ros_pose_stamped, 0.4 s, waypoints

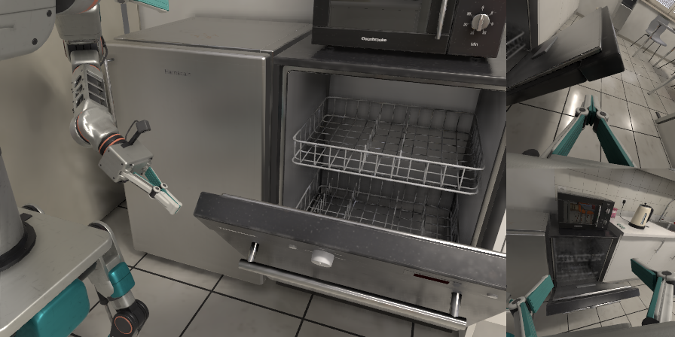R 544 52 1064, 31 89 -34, 91 -19 36, 144. L 336 232 601, 84 -14 -52, -3 -98 22, 0. Camera 795 -429 1096, -34 82 -46, 93 38 0
right_pose: {position: {x: 0.5439, y: 0.0520, z: 1.0641}, orientation: {x: -0.565, y: -0.594, z: -0.524, w: 0.233}}
right_gripper: {position: 0.1439}
left_pose: {position: {x: 0.3357, y: 0.2321, z: 0.6009}, orientation: {x: 0.870, y: 0.039, z: 0.480, w: 0.103}}
left_gripper: {position: 0.0000}

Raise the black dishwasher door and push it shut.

right_pose: {position: {x: 0.5439, y: 0.0520, z: 1.0642}, orientation: {x: -0.564, y: -0.594, z: -0.524, w: 0.233}}
right_gripper: {position: 0.1440}
left_pose: {position: {x: 0.4548, y: 0.1394, z: 0.5813}, orientation: {x: 0.895, y: 0.133, z: 0.427, w: -0.002}}
